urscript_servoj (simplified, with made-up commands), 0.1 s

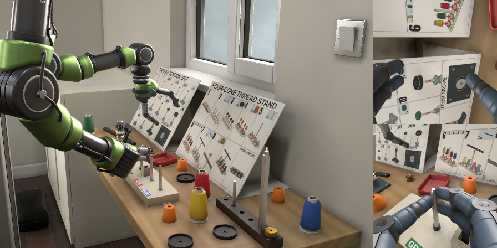R joints -37 -21 78 107 -51 -23, 316 82 90, 68 68 -27, 69 -72 -6, 2, tips 0 -10 144, 12 8 146, -12 9 146. L joints 15 -12 111 0 -99 -15, 463 300 152, 64 0 -76, -76 0 -64, 81, tips 0 50 146, 12 -48 147, -12 -48 147. Torso joints 726. Base. Camera 28 -1095 513, 33 90 -27, 94 -34 1
right: servoj([-0.6456, -0.3691, 1.3585, 1.8613, -0.8815, -0.3968])
right: rq_move(252)
right: set_thumb([0.000, -0.010, 0.144])
right: set_index([0.012, 0.008, 0.146])
right: set_middle([-0.012, 0.009, 0.146])
left: servoj([0.2645, -0.2111, 1.9353, -0.0004, -1.7210, -0.2662])
left: rq_move(91)
left: set_thumb([0.000, 0.050, 0.146])
left: set_index([0.012, -0.048, 0.147])
left: set_middle([-0.012, -0.048, 0.147])
set_torso([0.726])
set_base([0.000, 0.000, 0.0000])

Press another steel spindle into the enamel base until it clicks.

right: servoj([-0.7126, -0.3785, 1.3728, 1.8615, -0.7843, -0.4509])
right: rq_move(255)
right: set_thumb([0.000, 0.003, 0.138])
right: set_index([0.012, -0.002, 0.141])
right: set_middle([-0.012, -0.006, 0.140])
left: set_index([0.012, -0.049, 0.147])
left: set_middle([-0.012, -0.049, 0.147])
set_base([0.000, 0.000, 0.0001])
